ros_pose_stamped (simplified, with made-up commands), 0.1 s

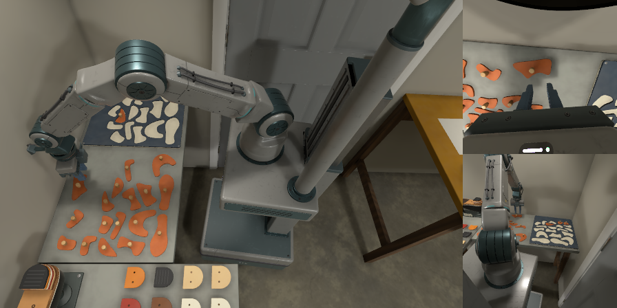R 636 158 867, 0 0 -100, 29 -96 0, 28. Base. Camera 159 539 1687, -1 -55 -84, -99 -11 8
pose: {position: {x: 0.6360, y: 0.1584, z: 0.8670}, orientation: {x: -0.989, y: -0.146, z: 0.000, w: 0.002}}
gripper: {position: 0.0281}
base: {forward: 0.0000, left: 0.0000, turn_left: 0.000}

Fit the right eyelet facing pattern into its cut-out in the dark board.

pose: {position: {x: 0.6305, y: 0.2109, z: 0.8668}, orientation: {x: -0.973, y: -0.231, z: 0.001, w: 0.002}}
